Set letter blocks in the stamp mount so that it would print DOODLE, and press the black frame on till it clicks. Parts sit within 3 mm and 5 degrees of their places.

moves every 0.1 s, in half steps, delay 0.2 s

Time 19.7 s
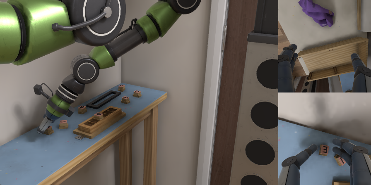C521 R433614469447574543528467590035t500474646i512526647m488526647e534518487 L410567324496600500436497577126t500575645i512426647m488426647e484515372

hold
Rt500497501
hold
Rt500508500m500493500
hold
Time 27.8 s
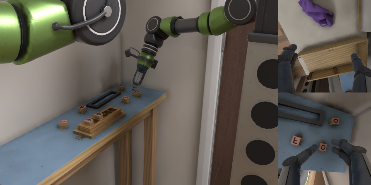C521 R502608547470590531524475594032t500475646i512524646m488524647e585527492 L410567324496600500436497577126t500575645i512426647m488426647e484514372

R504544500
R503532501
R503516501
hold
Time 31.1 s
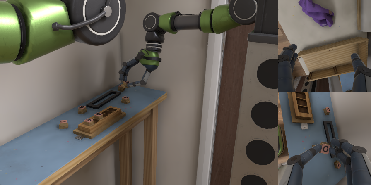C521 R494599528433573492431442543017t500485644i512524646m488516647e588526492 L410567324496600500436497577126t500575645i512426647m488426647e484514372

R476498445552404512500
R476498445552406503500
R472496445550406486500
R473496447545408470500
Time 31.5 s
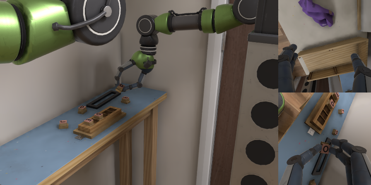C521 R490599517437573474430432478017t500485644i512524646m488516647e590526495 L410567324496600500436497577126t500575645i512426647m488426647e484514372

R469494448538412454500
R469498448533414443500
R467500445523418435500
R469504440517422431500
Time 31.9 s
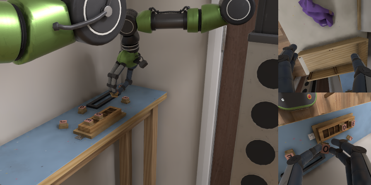C521 R485599507471591469448458425017t500485644i512524646m488516647e580528501 L410567324496600500436497577126t500575645i512426647m488426647e484514372

R471518439510442444500
R477532446505462463500
R488532466502482483500
R497522486
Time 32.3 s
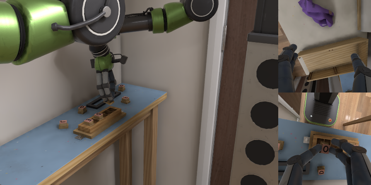C521 R480602497520595477475482405017t500485644i512524646m488516647e551525501 L410567324496600500436497577126t500575645i512426647m488426647e484514372

R502510499500498500500
R503502501
hold
hold
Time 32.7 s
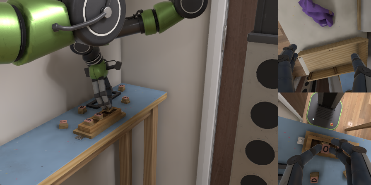C521 R479606494526594479480484403017t500485644i512524646m488516647e543522498 L410567324496600500436497577126t500575645i512426647m488426647e484515372

hold
R503502501499500503500
R504506503498498508500
R505510504497498511500
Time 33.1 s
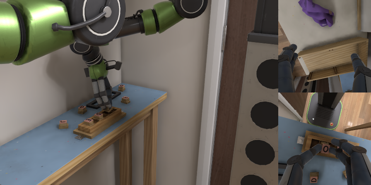C521 R479606494526594479480484403017t500485644i512524646m488516647e542522498 L410567324496600500436497577126t500575645i512426647m488426647e484514372

R505510504
R504508503
R502506499496500500500
R502504499493500499500
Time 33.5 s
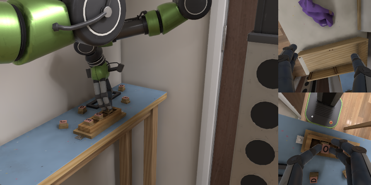C521 R479607494522595478482481403017t500485644i512524646m488516647e545523499 L410567324496600500436497577126t500575645i512426647m488426647e484514372

R501504502486500499500
R503506505480500497500
R503506505480500497500
R502504503
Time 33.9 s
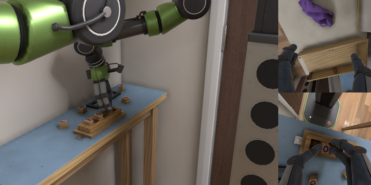C521 R479609494523593472482476405017t500485644i512524646m488516647e545523499 L410567324496600500436497577126t500575645i512426647m488426647e484514372

R501502502t500498502
R501500502498500501500t500497503
hold
R503500501500500500500t500497503
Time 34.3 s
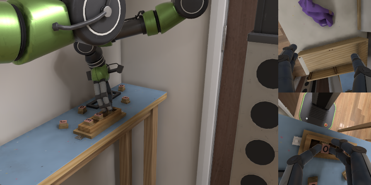C521 R479609495524591465481469407018t500485645i512524646m488515647e544523501 L410567324496600500436497577126t500575645i512426647m488426647e484514372

Rt500498502
Rt500499501
hold
Rt500505497
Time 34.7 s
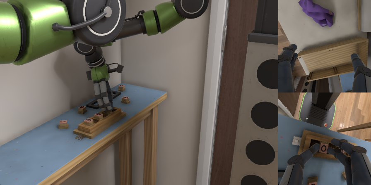C521 R479609494524591465481469407021t500480648i512524646m488512646e544523501 L410567324496600500436497577126t500575645i512426647m488426647e484514372

Rt500504497
R503498501503500501500t500502498m500496499
Rt500500501m500499500
Rt500499501i500501500m500501500
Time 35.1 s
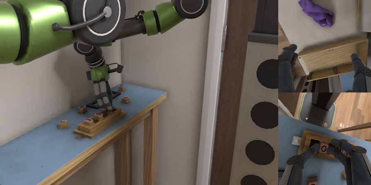C521 R479609494524591465481469407020t500480647i512524646m488512646e544523501 L410567324496600500436497577126t500575645i512426647m488426647e484514372

R503496501t500497501i500503500m500502500
R503494501t500496500i500504500m500504500
R503490501t500494500i500506500m500507500
R503488501t500494499i500506500m500510500
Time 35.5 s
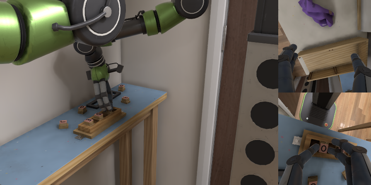C521 R479609495524591466481470406024t500478648i512525647m488513647e544523501 L410567324496600500436497577126t500575645i512426647m488426647e484514372

R503482501t500497498i500502500
R504476511t500500498i500498500
R508474548499498503500t500502499i500495500
R514478588499496507500i500494500
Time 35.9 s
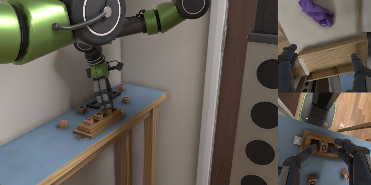C521 R479607495524591466481470406036t500473647i512531647m488522647e545523501 L410567324496600500436497577126t500575645i512426647m488426647e484514372

R520484619501494513500
R523492636502492520500
R523496640505490522500
R523498640513488523500
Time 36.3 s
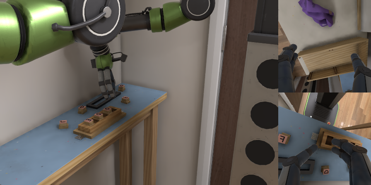C521 R481603508521592467484469406033t500474646i512525647m488524647e550525504 L410567324496600500436497577126t500575645i512426647m488426647e484514372

R522498639516486521500
R522498639519486517500
R520498640522486515500
R520504635522486511500
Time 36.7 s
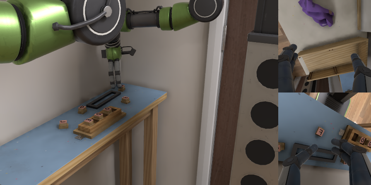C521 R485603536509596473497474404032t500475646i512524647m488524647e559527507 L410567324496600500436497577126t500575645i512426647m488426647e484514372

R519516620520490507500
R515526597514494504500
R511524558
R505516525
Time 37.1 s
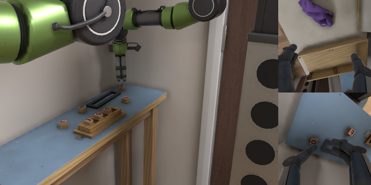C521 R488604560505599485505485401032t500475646i512524647m488524647e560527510 L410567324496600500436497577126t500575645i512426647m488426647e484514372

hold
hold
hold
hold
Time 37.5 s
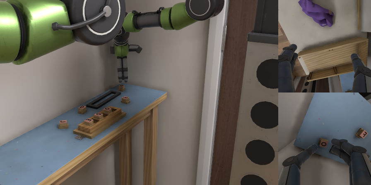C521 R489607565505599487506487401032t500475646i512524647m488524647e558526512 L410567324496600500436497577126t500575645i512426647m488426647e484514372

R501512502
R499526503500502500500
R499536503
R501538502498502501500
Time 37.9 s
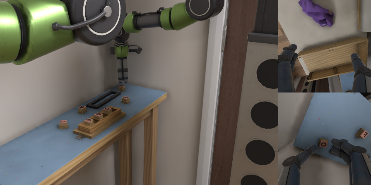C521 R489608565505599487506487401032t500475646i512524647m488524647e558526512 L410567324496600500436497577126t500575645i512426647m488426647e484514372

R503530501
R503518501
R503508501
hold
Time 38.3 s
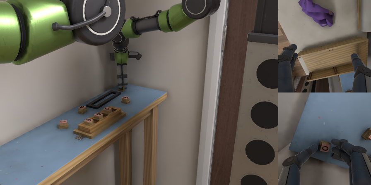C521 R488615565504599486504486401032t500475646i512524647m488524647e556526513 L410567324496600500436497577126t500575645i512426647m488426647e484514372

hold
hold
Rt500510499i500509500m500493500
hold
Rt500508500m500493500
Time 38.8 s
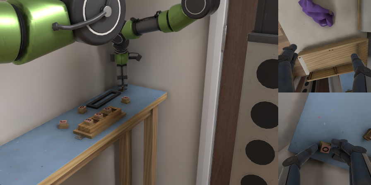C521 R488615565504599487505486401032t500475646i512524647m488524647e555525514 L410567324496600500436497577126t500575645i512426647m488426647e484514372

Rt500503500i500503500m500492499
Rt500502500m500492499
Rt500503500m500492499
Rt500505499m500492498
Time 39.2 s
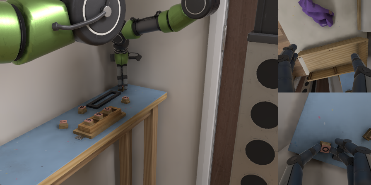C521 R488615565504599487504486401025t500483646i512533647m488517647e555525514 L410567324496600500436497577126t500575645i512426647m488426647e484514372

Rt500506499
Rt500507498
Rt500508497
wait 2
R502488499
R503472496
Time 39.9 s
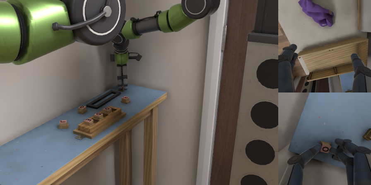C521 R488615565504599487504486401023t500484646i512533647m488517648e555525514 L410567324496600500436497577126t500575645i512426647m488426647e484514372

R498436480500492500500
R495412457501478497500
R486418421500456496500
R482446389502438495500
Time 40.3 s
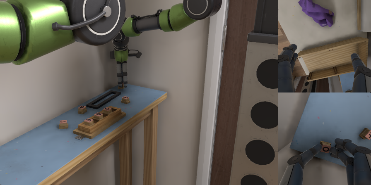C521 R488610564504599487506487401023t500485646i512533647m488518648e558526512 L410567324496600500436497577126t500575645i512426647m488426647e484514372

R479476367501424493500
R477492360502418495500
R476498358502416495500
R476500358502416495500
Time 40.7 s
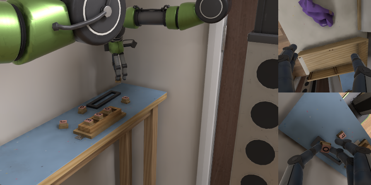C521 R485599546512599491538487408023t500485646i512533647m488518648e565528506 L410567324496600500436497577126t500575645i512426647m488426647e484514372

R476500358503416496500
R478502357503418498500
R478502357503424498500
R480506360503432498500
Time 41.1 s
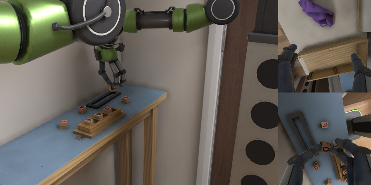C521 R480599521518598501578487439023t500485646i512533647m488518648e569528503 L410567324496600500436497577126t500575645i512426647m488426647e484514372

R481524380502452499500
R485540408500472500500
R492538445498488501500
R497526474
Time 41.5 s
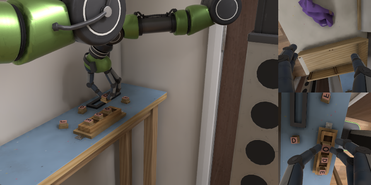C521 R476600497517598513596487477023t500485646i512533647m488518648e568528501 L410567324496600500436497577126t500575645i512426647m488426647e484514372

hold
hold
R503500501
hold
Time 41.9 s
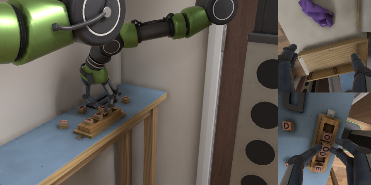C521 R475606489516598513597487482023t500485646i512533647m488518648e564527500 L410567324496600500436497577126t500575645i512426647m488426647e484514372

hold
R503502501498498501500
R503506501499494503500
R504508503501492502500
R504510503
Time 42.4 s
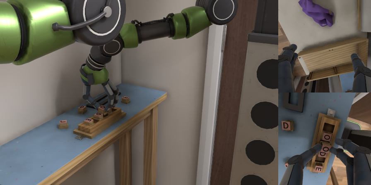C521 R475606489516598512598487482023t500485646i512533647m488518648e565527500 L410567324496600500436497577126t500575645i512426647m488426647e484514372

R503508501498498501500
R502504499496500500500
R503504501490500499500
R502504503483500498500
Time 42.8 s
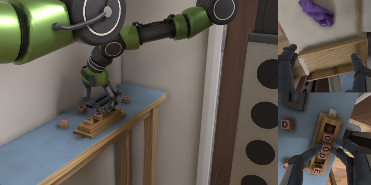C521 R475608490514598513598488486023t500485646i512533647m488518648e565528500 L410567324496600500436497577126t500575645i512426647m488426647e484514372

R501506506480500497500
R501506506483500498500
hold
hold
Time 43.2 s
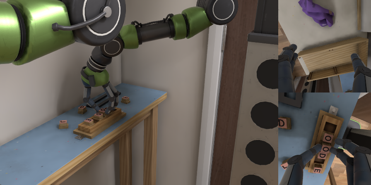C521 R475609490516599504598485487023t500485645i512533647m488518648e565528500 L410567324496600500436497577126t500575645i512426647m488426647e484514372

hold
Rt500499500m500493498
Rt500499500m500498499
Ri500501500m500501500
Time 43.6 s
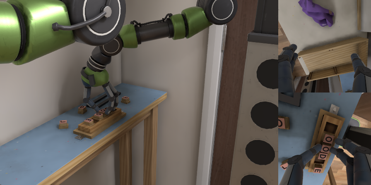C521 R475610490516599500598484487023t500485645i512533647m488518648e565528501 L410567324496600500436497577126t500575645i512426647m488426647e484514372

Rt500499500i500503500m500503500
Rt500498500i500504500m500504500
R503498501t500496500i500505500m500504500
Rt500482499i500511500m500514499
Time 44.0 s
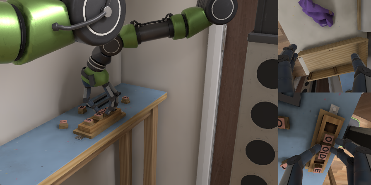C521 R475610490516599500598484487026t500483646i512533647m488519648e565528501 L410567324496600500436497577126t500575645i512426647m488426647e484514372

Ri500508500m500512499
Ri500503500m500509499
Rt500496500i500497500
Ri500494500
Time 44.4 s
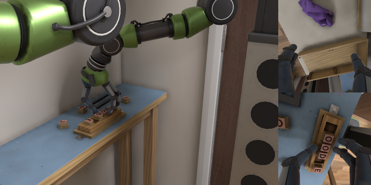C521 R475609490516599500598484487049t500470645i512542647m488529647e565528501 L410567324496600500436497577126t500575645i512426647m488426647e484514372

Rt500501501i500493500
Ri500493500
Rt500501500i500494500m500499500
hold
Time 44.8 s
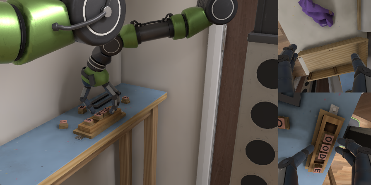C521 R475610490516599500598484487052t500466645i512538647m488533647e565528501 L410567324496600500436497577126t500575645i512426647m488426647e484514372

R503496501
hold
R503492501
R501488502
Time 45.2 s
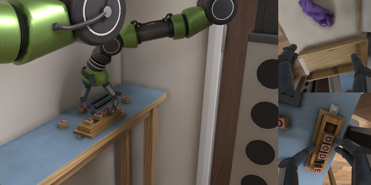C521 R475609490516599500598484487048t500467645i512533647m488532647e565528501 L410567324496600500436497577126t500575645i512426647m488426647e484514372

R501482502
R495478498
R463474486500502500500
R424472471501506502500
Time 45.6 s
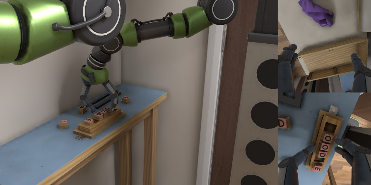C521 R475608490516599500598484487048t500467645i512532647m488532647e566528501 L410567324496600500436497577126t500575645i512426647m488426647e484514372

R393480459503512505500
R379492455504514507500
R382510456502514508500
R399522462501510506500
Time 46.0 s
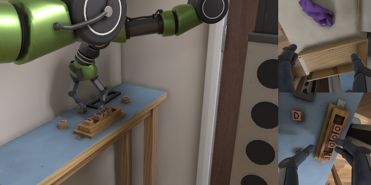C521 R463603486515599501598485484048t500467645i512532647m488532647e555526498 L410567324496600500436497577126t500575645i512426647m488426647e484514372

R438522475500506504500
R474516489
R497508499
hold
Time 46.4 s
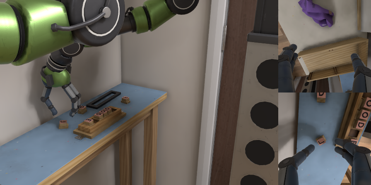C521 R444607479512599501597488477048t500467645i512532647m488532647e533518493 L410567324496600500436497577126t500575645i512426647m488426647e484515372

hold
hold
hold
R500520500501496502500t500505500i500495500m500495500
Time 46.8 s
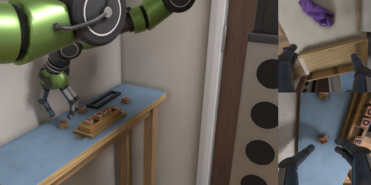C521 R443608479512599501597489477048t500467645i512532647m488532647e532517492 L410567324496600500436497577126t500575645i512426647m488426647e484515372

R500538500503492501500
R503542501t500505500i500495500m500495500
R502530499t500505500i500495500m500495500
R503516501t500504499i500496499m500496499
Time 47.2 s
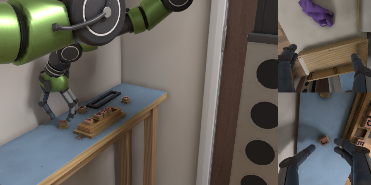C521 R443611479511599502597489479042t500470645i512529647m488529647e530516492 L410567324496600500436497577126t500575645i512426647m488426647e484514372

Rt500502500i500497500m500498500
Rt500505499i500495499m500495499
Rt500499500i500501500m500500501
Rt500500501i500500501m500501500
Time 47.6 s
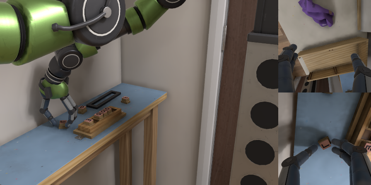C521 R443615478511599503597489480033t500475645i512525646m488524646e527514491 L410567324496600500436497577126t500575645i512426647m488426647e484515372

Rt500507501i500495501m500509500
hold
Rt500508500i500492500m500508500
Ri500491499m500504500
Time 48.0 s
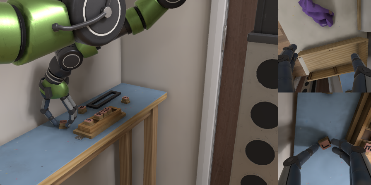C521 R443615479511599502597489480029t500479646i512522647m488527647e527514491 L410567324496600500436497577126t500575645i512426647m488426647e484515372

Ri500491498
Rt500503499i500490497
Rt500505498
Rt500507498
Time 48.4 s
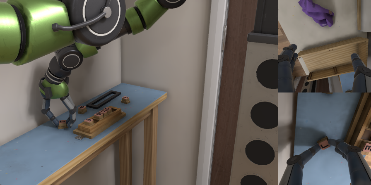C521 R443615478511599502597489480025t500482646i512516647m488532647e527514491 L410567324496600500436497577126t500575645i512426647m488426647e484515372

Rt500508497
Rt500510497i500492498
Rt500510496
hold
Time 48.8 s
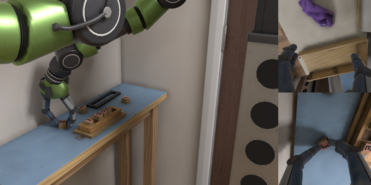C521 R443615479511599502597489480024t500483646i512516647m488532647e527514491 L410567324496600500436497577126t500575645i512426647m488426647e484515372

hold
R503492501
R503482501497502502500
R506462503483520510500
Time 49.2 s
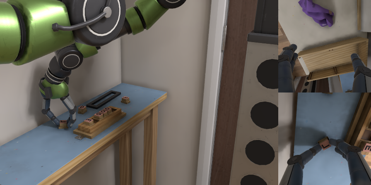C521 R443615479511599503597489480023t500485645i512518648m488532647e527514491 L410567324496600500436497577126t500575645i512426647m488426647e484515372

R512448505467542518500
R516450507451562523500
R518460508438572525500
R518472508432580517500
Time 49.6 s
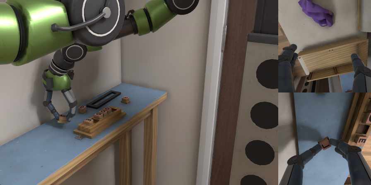C521 R443609478503599488594493466023t500485645i512518648m488532647e535519494 L410567324496600500436497577126t500575645i512426647m488426647e484515372

R519478505429582507500
R518482504432584492500
R520484503437584478500
R520484503445584462500
